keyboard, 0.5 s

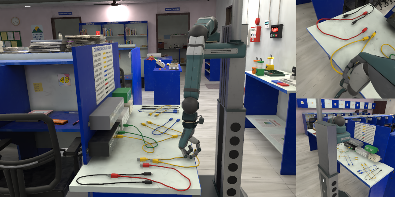R 203 534 1014, 55 83 -10, -83 54 -13, 0, tips 17 39 106, 20 52 108, 7 44 66. Base. Camera 546, -1 24 97, 100 3 0

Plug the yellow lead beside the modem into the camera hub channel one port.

> z36 thumb -5 -31 10 index -5 36 10 middle 0 -2 6
